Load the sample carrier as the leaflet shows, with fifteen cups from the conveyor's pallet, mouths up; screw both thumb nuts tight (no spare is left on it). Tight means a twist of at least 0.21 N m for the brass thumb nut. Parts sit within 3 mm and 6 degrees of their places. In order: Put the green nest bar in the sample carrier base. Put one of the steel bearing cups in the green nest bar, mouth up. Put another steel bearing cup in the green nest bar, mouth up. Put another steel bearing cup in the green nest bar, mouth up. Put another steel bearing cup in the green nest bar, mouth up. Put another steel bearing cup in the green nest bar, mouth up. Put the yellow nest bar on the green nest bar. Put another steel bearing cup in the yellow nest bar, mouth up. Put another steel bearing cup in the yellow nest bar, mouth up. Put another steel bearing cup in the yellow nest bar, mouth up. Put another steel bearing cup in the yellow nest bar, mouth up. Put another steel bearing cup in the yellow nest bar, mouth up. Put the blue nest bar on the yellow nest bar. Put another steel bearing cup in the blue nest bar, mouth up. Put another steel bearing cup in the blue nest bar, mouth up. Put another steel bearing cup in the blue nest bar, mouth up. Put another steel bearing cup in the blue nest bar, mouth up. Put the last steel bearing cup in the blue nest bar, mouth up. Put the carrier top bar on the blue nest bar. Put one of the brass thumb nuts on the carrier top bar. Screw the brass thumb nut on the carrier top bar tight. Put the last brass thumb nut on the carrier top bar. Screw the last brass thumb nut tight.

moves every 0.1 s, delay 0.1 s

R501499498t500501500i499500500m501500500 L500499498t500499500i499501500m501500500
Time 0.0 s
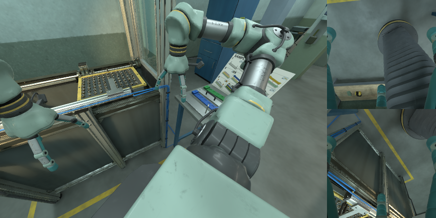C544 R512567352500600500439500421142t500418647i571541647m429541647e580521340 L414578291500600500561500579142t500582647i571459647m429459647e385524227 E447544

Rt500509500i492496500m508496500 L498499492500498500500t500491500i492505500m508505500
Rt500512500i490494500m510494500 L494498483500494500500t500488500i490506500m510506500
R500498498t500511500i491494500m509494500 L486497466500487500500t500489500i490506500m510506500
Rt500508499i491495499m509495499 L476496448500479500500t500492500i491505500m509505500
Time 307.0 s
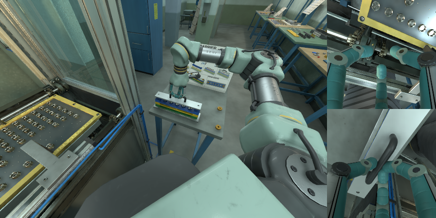C547 R519595363503600504457505410006t500484646i506506643m495506643e584541337 L357573246500600500453500588032t500524647i521488647m480488647e361539180 E473547

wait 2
R500500499
R500503499
R501506499
R501509499501500501500
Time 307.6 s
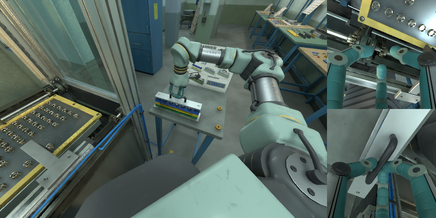C547 R519596363503600504457505410006t500484646i506506643m495506643e584542337 L357573246500600500453500588032t500524647i521488647m480488647e361539180 E473547

R501508499
R501506499
R501503499
hold
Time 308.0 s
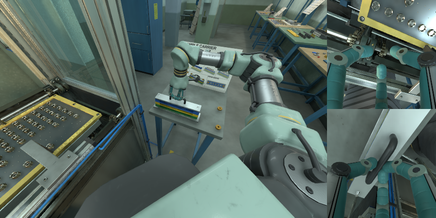C547 R519599363502600504457505410006t500484646i506506643m495506643e584544337 L357573246500600500453500588032t500524647i521488647m480488647e361539180 E473547

hold
hold
R501499499t500514493i490492492m511491492
Rt500505498i496497498m504497498
Rt500499500i501500500m499500500
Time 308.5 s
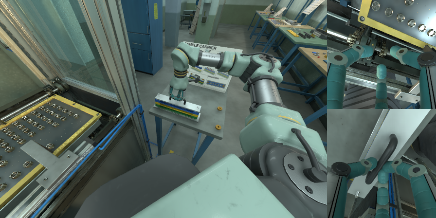C547 R519600363502600504457505410006t500484646i506506643m495506643e585544337 L357573246500600500453500588032t500524647i521488647m480488647e361539180 E473547

Rt500498500i502501500m498501500
Rt500497500i503501500m497501500
R501498499t500497500i503502500m496502500
Rt500490500i512505502m485506502
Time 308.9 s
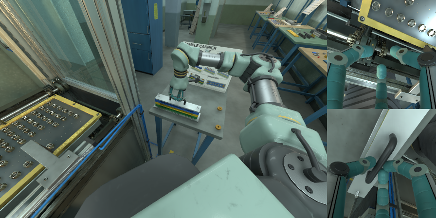C547 R519600363502600505457505410011t500481646i508508643m493508643e585544337 L357573246500600500453500588032t500524647i521488647m480488647e361539180 E473547

Rt500492500i513506503m486506503
Ri512505503m488505503
Ri507503502m494502502
Ri504501501m496501501
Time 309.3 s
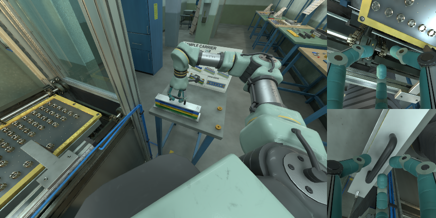C547 R519599363502600505457505410035t500472647i520513645m480513646e585544337 L357573246500600500453500588032t500524647i521488647m480488647e361539180 E473547

hold
R501497499
R501489499499500500500
R503479499497499501500
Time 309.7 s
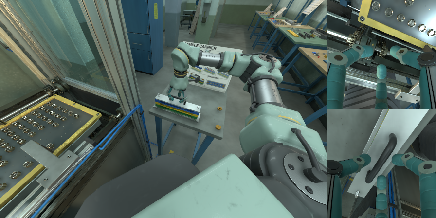C547 R519599363502600504457505410039t500472647i524514646m476514647e585544337 L357573246500600500453500588032t500524647i521488647m480488647e361539180 E473547

R514469500496495502500
R529465501496489502500
R551472503498481501500
R570483503499474501500
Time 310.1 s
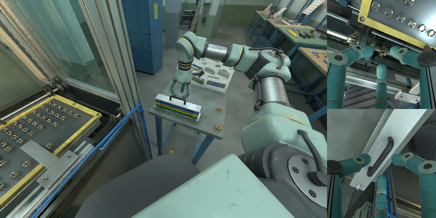C547 R524590364500600501464501407040t500472647i524514646m476514647e587540335 L357573246500600500453500588032t500524647i521488647m480488647e362539180 E473547

R583493504500469501500
R589497504500467501500
R590499504500466501500
R589499504500465501500
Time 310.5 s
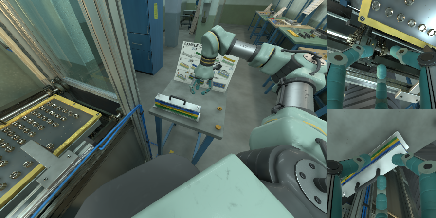C547 R550587365499600500496500400040t500472647i524514646m476514647e604539324 L357573246500600500453500588032t500524647i521488647m480488647e361539180 E473547

R589499504500465500500
R587503504500465500500
R576519503500465500500
R562539502500466500500
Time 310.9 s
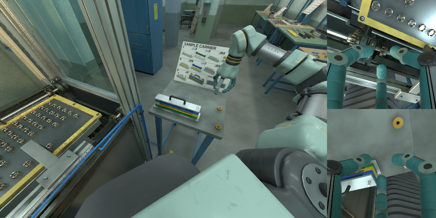C547 R578588367498600500534500406040t500472647i524514646m476514647e617542311 L357573246500600500453500588032t500524647i521488647m480488647e361539181 E473547

R540558501500470500500
R521567500501475500500
R508560499501481499500
R502545499502487498500
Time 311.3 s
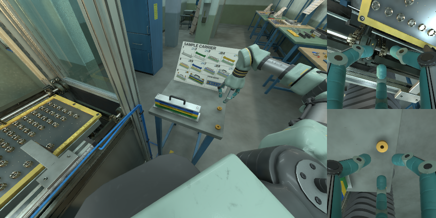C547 R591606368498600499563500422040t500472647i524514646m476514647e621547305 L357573246500600500453500588032t500524647i521488647m480488647e361539181 E473547

R500526498
hold
R500503498501499499500
R500500499
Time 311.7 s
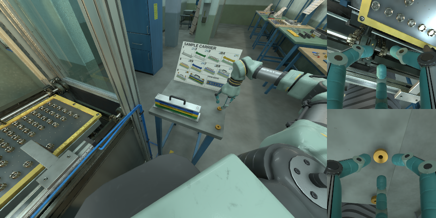C547 R591616368500600500569500428040t500472647i524514646m476514647e622549305 L357573246500600500453500588032t500524647i521488647m480488647e361539181 E473547

hold
hold
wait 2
R499498499
hold
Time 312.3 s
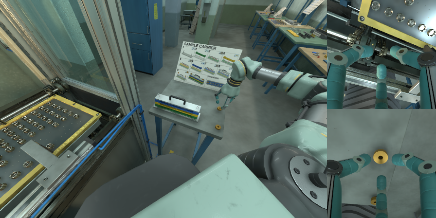C547 R591616368500600500569500428040t500472647i524514646m476514647e622549305 L357573246500600500453500588032t500524647i521488647m480488647e361539181 E473547

hold
R500503499
R499508499
R499516499
R499520499500500501500
R500520499
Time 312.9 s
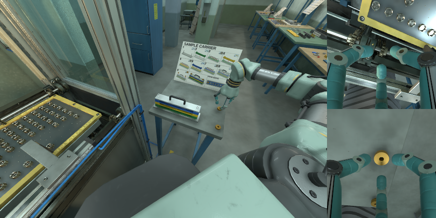C547 R591618368501600500569500428040t500472647i524514646m476514647e621549305 L357573246500600500453500588032t500524647i521488647m480488647e361539181 E473547

R500516499
R500510499
hold
hold
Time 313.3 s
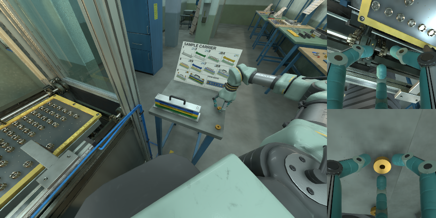C547 R591624368500600500569500428040t500472647i524514646m476514647e621550306 L357573246500600500453500588032t500524647i521488647m480488647e361539181 E473547

hold
hold
Rt500508500i493496500m507496500
Rt500502499i497499499m503498499
Rt500506498i493496497m508495497
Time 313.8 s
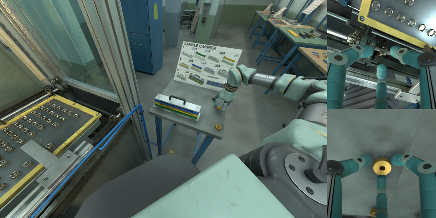C547 R591625368500600500569500428034t500475647i521512647m478513647e621550306 L357573246500600500453500588032t500524647i521488647m480488647e361539181 E473547

Rt500505500i496498500m504497500
Rt500503501i498498501m503498501
Rt500497501i502501501m499501501
Rt500500499i497498498m503498498
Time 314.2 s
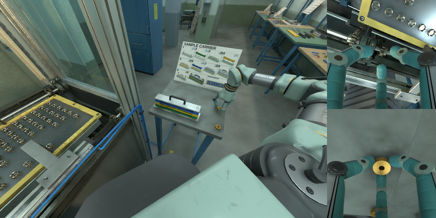C547 R591625368500600500569500428027t500479647i519511647m482510647e621550306 L357573246500600500453500588032t500524647i521488647m480488647e361539181 E473547

Rt500504497i493496496m507496496
Rt500507497i490495495m509495495
Ri492496496
Rt500507498i491495496m509495496
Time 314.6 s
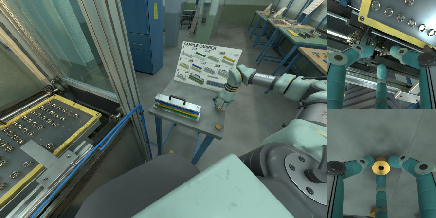C547 R591625368500600500569500428025t500479645i518510645m483509645e621550306 L357573246500600500453500588032t500524647i521488647m480488647e361539181 E473547

hold
R500493499
R500485499500499500500
R494470500500494500500
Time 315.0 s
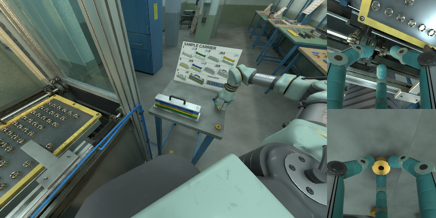C547 R591624368500600500569500428025t500479646i518510645m483509645e621550306 L357573246500600500453500588032t500524647i521488647m480488647e361539181 E473547

R485454501500484499500
R473440502500472499500
R462433503500461500500e486482519 Le500500502
R452434504500452500500e480476524
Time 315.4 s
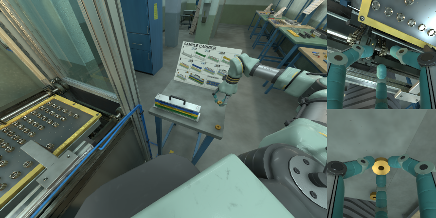C547 R585610369500600500582500443025t500479646i518510645m483509645e620548307 L357573246500600500453500588032t500524647i521488647m480488647e361539181 E473547

R446440504500447500500
R440454504499443500500
R437470505499442500500
R434484505499440500500
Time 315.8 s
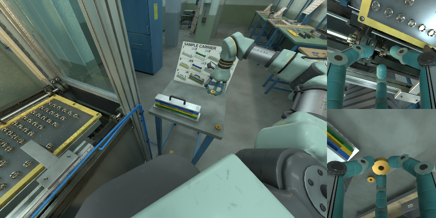C547 R568592371500600500600500498025t500479646i518510645m483509645e614540315 L357573246500600500453500588032t500524647i521488647m480488647e361539181 E473547

R433492506500440500500
R432497506500440500500
R431498506500440501500
R431499506500440501500
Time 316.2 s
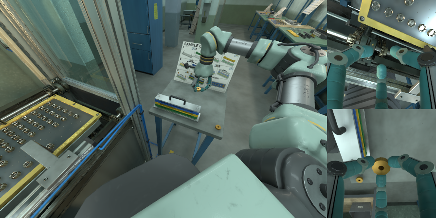C547 R546590373501600500579499561025t500479646i518510645m483509645e601534326 L357573246500600500453500588032t500524647i521488647m480488647e361539181 E473547

R431499506500440501500
R430500506500441501500
R426502506500442501500
R424504506500447501500
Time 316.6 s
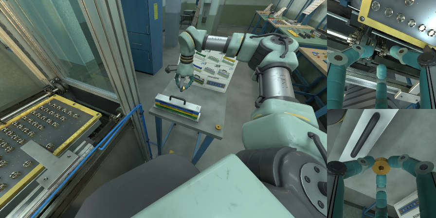C547 R523590375501600500524500597025t500479646i518510645m483509645e584530335 L357573246500600500453500588032t500524647i521488647m480488647e361539180 E473547

R424508506500456500500
R433509505500467500500
R448509504500477501500
R467506502500486501500
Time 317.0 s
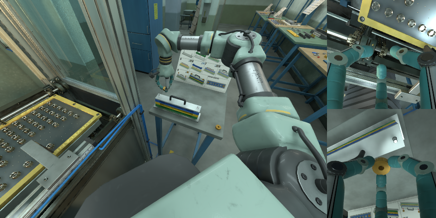C547 R500593377502600499476501597025t500479646i518510645m483509645e563529342 L357573246500600500453500588032t500524647i521488647m480488647e362539180 E473547

R484502501
R494500500501497501500t500507497i491496497m509496497
hold
hold
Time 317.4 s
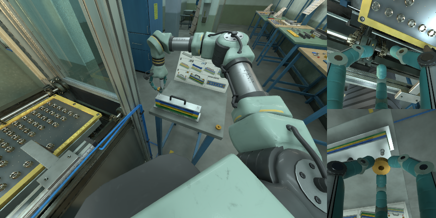C547 R493594378501600500468501595025t500479646i518510645m483510646e555529343 L358573246500600500453500588032t500524647i521488647m480488647e361540180 E473547

hold
hold
hold
R503499499
hold
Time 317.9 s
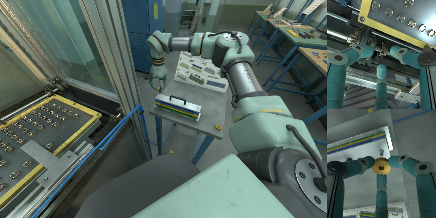C547 R493594378501600500468500595025t500479645i518510646m483510646e554529343 L357573246500600500453500588032t500524647i521488647m480488647e361540180 E473547

hold
hold
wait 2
R501501499
R500504498i490496496m509494496
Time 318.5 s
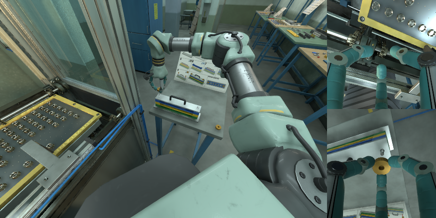C547 R493594378501600500468500595025t500479645i518510646m483510646e555530343 L357573246500600500453500588032t500524647i521488647m480488647e361540180 E473547

R500506498
R500506498
R500506498
R500506498
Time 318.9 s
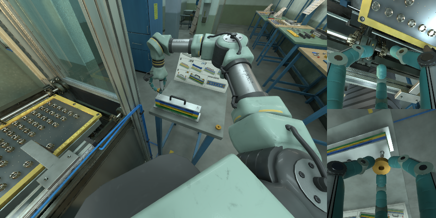C547 R493596378501600500468500595025t500479645i517511646m483509646e555531343 L357573246500600500453500588032t500524647i521488647m480488647e361540180 E473547

R500506498
R501506499
R501506499
R502506499
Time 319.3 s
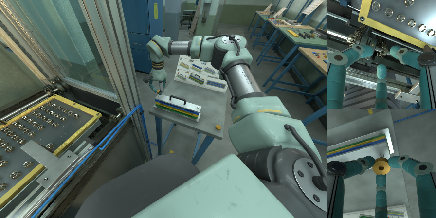C547 R493598377501600500468500595025t500479645i517511646m483509646e554532344 L357573246500600500453500588032t500524647i521488647m480488647e361540180 E473547

R502506499t500506498i491495496m510495495
R502506499
R501506499
R501506500
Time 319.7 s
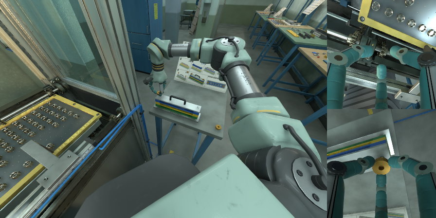C547 R493601377501600500468500595025t500479646i517510646m483509646e554533344 L357573246500600500453500588032t500524647i521488647m480488647e361540180 E473547

R502506500
R502505499
hold
hold
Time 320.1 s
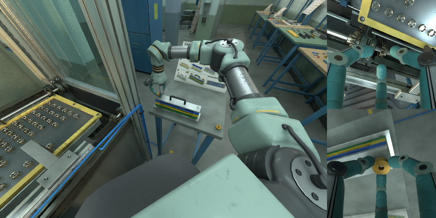C547 R493603378501600500468500595025t500479646i518510646m483509646e554535344 L357573246500600500453500588032t500524647i521488647m480488647e361540180 E473547

hold
R502500499500512501500t500505498i492495496m508496496
R502500499499526501500i492496496
R501499499499546501500t500504498m507496496
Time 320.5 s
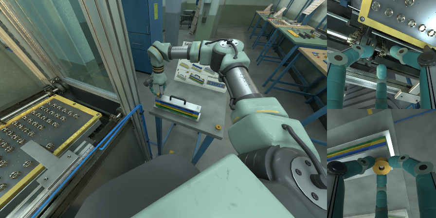C547 R493603377500600500470500595025t500480646i518510646m483510646e555535344 L357573246500600500453500588032t500524647i521488647m480488647e362540180 E473547

R501499499500561500500i492497497
R501499499500571500500m506495497
R501499499500576499500
R501499499500578500500
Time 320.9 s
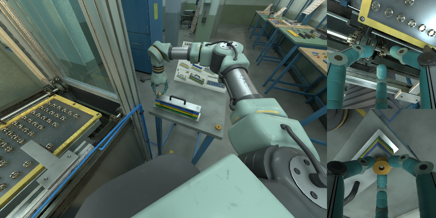C547 R492603377500600500528500596025t500479645i518510646m483511645e555537344 L357573246500600500453500588032t500524647i521488647m480488647e361540180 E473547

R501499499500578500500t500504499
R501499499500578500500
R501499499500578500500
R501499499500578500500
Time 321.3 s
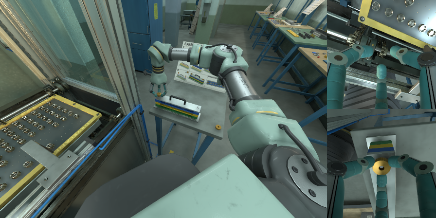C547 R492603377500600500591500541025t500479646i518510646m483510646e555539345 L357573246500600500453500588032t500524647i521488647m480488647e361540180 E473547

R502500499500578500500
R502499499500578500500e497516502
R502499499499578500500
R501500499499578500500
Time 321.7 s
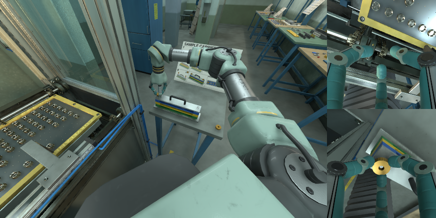C547 R492603377500600500590500457025t500479646i518510646m483510646e556543345 L357573246500600500453500588032t500524647i521488647m480488647e361540180 E473547

R501500499499578499500
R502499499500578499500
R502499499500578499500
R502499499500578500500i493498497m506496497
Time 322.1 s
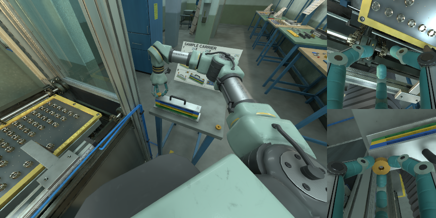C547 R492603377500600500525500403025t500479646i518510646m483510646e556547345 L357573246500600500453500588032t500524647i521488647m480488647e361540180 E473547

R502500499500578500500
R502500499500578500500
R502500499499578500500
R502499499499578500500
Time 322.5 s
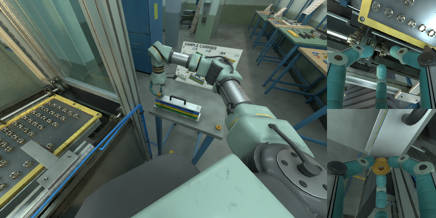C547 R493603377500600500442500418025t500479646i517510645m482510646e556551345 L358573246500600500453500588032t500524647i521488647m480488647e362540180 E473547

R502499499499578500500
R502499499499578499500e492519499
R502499499500578499500
R502500499500578499500
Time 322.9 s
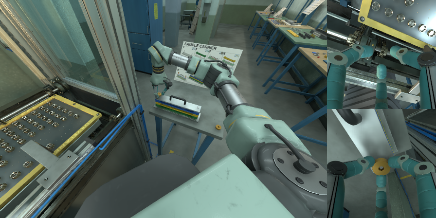C547 R493603377500600500400500492025t500479646i517511645m482510646e555556345 L358573246500600500453500588032t500524647i521488647m480488647e362540180 E473547

R501499499500574500500
R501499499500554500500m507495497
R502499499500531500500
hold
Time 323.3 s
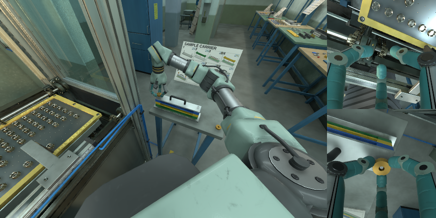C547 R492603377500600500425500566025t500480646i517511645m482511646e553561344 L358573246500600500453500588032t500524647i521488647m480488647e362540180 E473547

hold
hold
hold
R502499499500498500500t500502500i497498499m504497499
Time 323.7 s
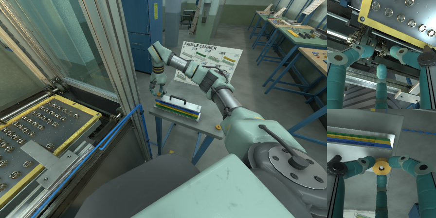C547 R493603377500600500433500574025t500480646i517511646m482511646e553562344 L357573246500600500453500588032t500524647i521488647m480488647e362540180 E473547

R502499499500495500500t500499500i499500500m500499500
R501499499500483501500t500498500i501501500m499501500e501492501
R501500499500468501500t500498500i502501500m498501500
R502499499500450501500e505479502
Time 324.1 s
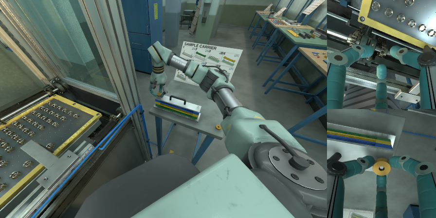C547 R493603377500600500426500567028t500478646i518512646m481511646e553561344 L357573246500600500453500588032t500524647i521488647m480488647e362540180 E473547

R502499499500436500500t500499500
R501498499500427500500
R501499499500423501500t500499500
R501499500500421501500
